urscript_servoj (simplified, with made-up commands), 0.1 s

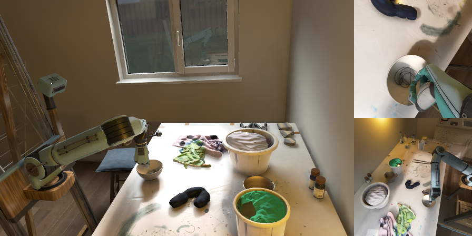R joints 8 66 75 121 -74 71 -173, 571 280 72, -8 51 -85, 13 -84 -52, 0, tips 17 40 106, 19 50 107, 7 45 63, -11 43 56, -22 42 51. Torso joints 609. Camera 1064 -928 868, -22 90 -38, 97 20 -9
servoj([0.1404, 1.1510, 1.3120, 2.1072, -1.2989, 1.2475, -3.0123])
rq_move(255)
set_thumb([0.017, 0.040, 0.106])
set_index([0.019, 0.050, 0.107])
set_middle([0.007, 0.045, 0.063])
set_ring([-0.011, 0.043, 0.056])
set_little([-0.022, 0.042, 0.051])
set_torso([0.609])

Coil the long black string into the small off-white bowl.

servoj([0.1401, 1.1523, 1.3112, 2.1078, -1.2998, 1.2482, -3.0101])
rq_move(254)
set_thumb([0.017, 0.041, 0.104])
set_index([0.019, 0.050, 0.106])
set_middle([0.007, 0.045, 0.064])
set_ring([-0.011, 0.043, 0.057])
set_little([-0.022, 0.042, 0.052])
